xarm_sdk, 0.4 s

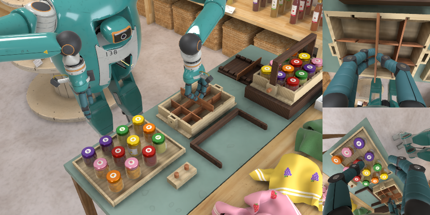R 358 -292 995, 1 1 -100, -86 50 0, 54, tips 0 -36 145, 12 35 146, -12 35 146. L 475 87 873, 2 9 -100, -1 -100 -9, 0, tips 0 7 145, 12 -7 146, -12 -7 146. Base. Camera 1193 -651 1711, -60 47 -65, 67 74 -8
right.set_servo_cartesian([357.5, -292.4, 994.8, -179.9, 0.5, -120.2])
right.set_gripper_position(362)
right.move_thumb(0.0, -36.0, 145.4)
right.move_index(11.5, 34.8, 146.3)
right.move_middle(-11.5, 34.8, 146.4)
left.set_servo_cartesian([474.8, 87.5, 873.3, -174.8, -0.9, -0.7])
left.set_gripper_position(0)
left.move_thumb(0.0, 7.4, 144.6)
left.move_index(11.5, -7.4, 146.4)
left.move_middle(-11.5, -7.4, 146.0)
base.move(0.0, 0.0, 0.0)

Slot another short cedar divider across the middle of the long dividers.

right.set_servo_cartesian([357.5, -292.4, 994.7, -179.9, 0.5, -120.2])
right.set_gripper_position(366)
right.move_thumb(0.0, -36.3, 145.4)
right.move_index(11.5, 35.2, 146.4)
right.move_middle(-11.5, 35.2, 146.4)
left.set_servo_cartesian([474.8, 87.3, 855.0, -174.7, -0.8, -0.8])
left.set_gripper_position(1)
left.move_thumb(0.0, -16.9, 129.9)
left.move_index(11.5, 13.5, 135.4)
left.move_middle(-11.5, 12.4, 136.1)
